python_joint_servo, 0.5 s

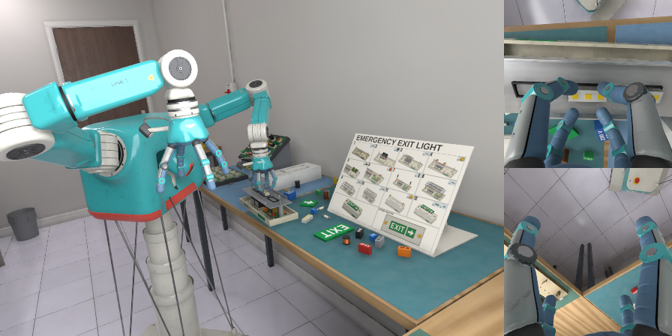R joints 96 95 -69 111 114 -101 -11, 383 -395 311, 0 1 -100, 64 77 1, 126, tips 0 -73 123, 72 0 123, 0 72 123, -72 0 123. L joints 101 59 -104 127 -88 63 -99, 359 190 93, 0 1 -100, -100 6 0, 35, tips 0 24 123, 24 0 123, 0 -25 123, -24 0 123. Torso joints 377. Base. Camera 698 -989 486, -30 92 -25, 95 28 -11
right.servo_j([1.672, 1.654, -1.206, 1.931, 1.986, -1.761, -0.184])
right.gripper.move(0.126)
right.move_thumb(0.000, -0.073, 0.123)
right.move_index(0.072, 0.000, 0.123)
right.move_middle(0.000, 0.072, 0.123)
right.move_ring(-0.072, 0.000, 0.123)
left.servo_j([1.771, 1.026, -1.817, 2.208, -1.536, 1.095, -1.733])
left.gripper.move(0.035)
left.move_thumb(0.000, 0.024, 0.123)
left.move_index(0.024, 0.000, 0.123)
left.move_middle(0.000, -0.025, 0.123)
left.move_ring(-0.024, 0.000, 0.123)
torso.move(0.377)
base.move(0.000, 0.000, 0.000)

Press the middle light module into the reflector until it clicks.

left.gripper.move(0.017)
left.move_thumb(0.000, 0.012, 0.123)
left.move_index(0.015, 0.000, 0.123)
left.move_middle(0.000, -0.017, 0.123)
left.move_ring(-0.015, 0.000, 0.123)
